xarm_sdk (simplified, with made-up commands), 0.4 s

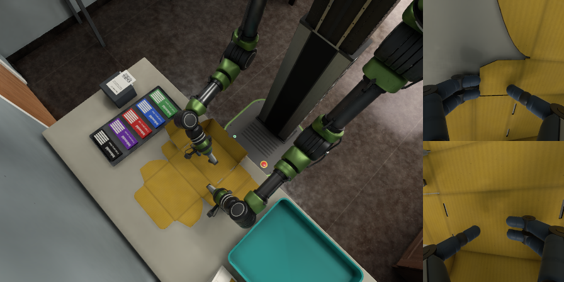R 503 -44 828, 4 20 -98, 1 -98 -20, 40, tips 0 -29 129, 12 27 131, -12 28 131. L 584 118 804, 0 -17 -99, 0 -99 17, 39, tips 0 29 129, 12 -28 130, -12 -28 130. Base. Camera 712 186 1943, -24 -23 -94, -72 69 2
right.set_servo_cartesian([502.8, -43.7, 827.9, -168.3, -2.2, 0.3])
right.set_gripper_position(266)
right.move_thumb(0.0, -29.1, 129.4)
right.move_index(11.5, 27.4, 130.5)
right.move_middle(-11.5, 27.7, 130.5)
left.set_servo_cartesian([583.7, 118.5, 804.0, 170.3, 0.0, -0.1])
left.set_gripper_position(266)
left.move_thumb(0.0, 28.7, 129.4)
left.move_index(11.5, -27.9, 130.5)
left.move_middle(-11.5, -27.8, 130.5)
base.move(0.0, 0.0, 0.0)

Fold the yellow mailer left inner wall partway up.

right.set_servo_cartesian([502.4, -44.8, 796.8, -168.3, -2.1, 0.4])
right.set_gripper_position(268)
right.move_thumb(0.0, -28.3, 129.4)
right.move_index(11.5, 27.2, 130.5)
right.move_middle(-11.5, 27.8, 130.3)
left.set_servo_cartesian([550.1, 157.9, 825.2, 170.0, 0.0, -0.1])
left.set_gripper_position(270)
left.move_thumb(0.0, 28.4, 129.4)
left.move_index(11.5, -28.6, 130.6)
left.move_middle(-11.5, -28.5, 130.9)
base.move(0.0, 0.1, 0.0)
